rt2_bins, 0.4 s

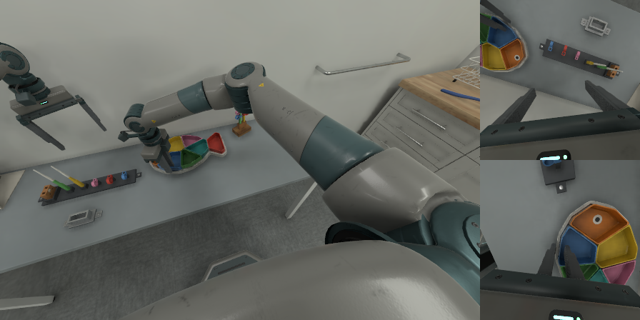R 600 142 40, 0 0 -100, 94 -33 0, 22. L 722 398 190, 0 0 -100, -45 89 -1, 128. Base. Camera 128 -21 611, 58 -19 -79, -32 -95 0

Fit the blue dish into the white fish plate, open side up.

0 128 111 179 128 128 128 157 128 128 128 128 128 128 0 128 128 128
